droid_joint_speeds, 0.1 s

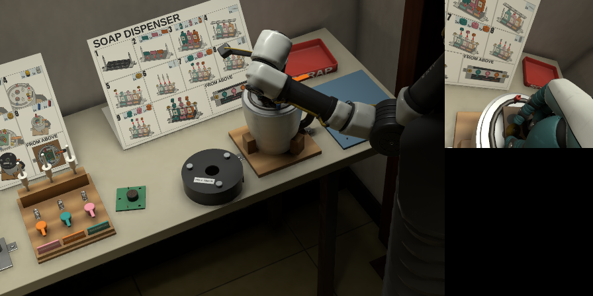R joints 22 0 96 -36 -104 72, 475 -329 1003, 11 3 -99, 12 -99 -2, 6, tips 15 32 124, 15 63 126, 7 43 73, -10 40 65, -21 39 58. Torso joints 452. Base. Camera 206 1011 2150, 19 -69 -70, -98 -20 -7

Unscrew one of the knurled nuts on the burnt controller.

[0.05, -0.01, -0.09, -0.02, -0.10, 0.24, 1.00, 0.006, 0.060, -0.017, 0.010, -0.060, -0.016, -0.004, -0.003, -0.025, 0.001, -0.002, -0.019, -0.004, -0.001, -0.016, 0.000, 0.000, 0.000, 0.00]
